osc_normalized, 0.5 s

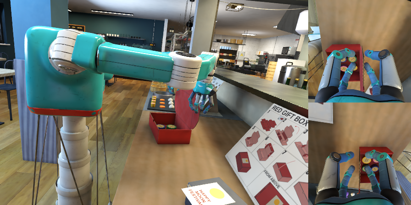R 540 -134 953, -1 5 -100, -70 72 4, 40, tips 0 -27 123, 27 0 123, 0 26 123, -26 0 123. L 540 189 951, 2 -4 -100, 73 69 -1, 33, tips 0 25 122, 23 0 122, 0 -22 122, -22 0 121. Base. Camera 149 -870 1180, 23 94 -26, 97 -22 10

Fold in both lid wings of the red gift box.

[0.000, -0.002, 0.002, 0.000, 0.000, 0.000, 0.40, 0.000, 0.017, -0.002, -0.011, 0.000, -0.003, 0.000, -0.017, 0.000, 0.018, 0.000, -0.003, 0.000, 0.000, 0.000, 0.000, 0.000, 0.000, 0.40, 0.000, -0.015, 0.006, -0.012, 0.000, 0.004, 0.000, 0.014, 0.000, 0.010, 0.000, 0.000, 0.000, 0.000, 0.000]
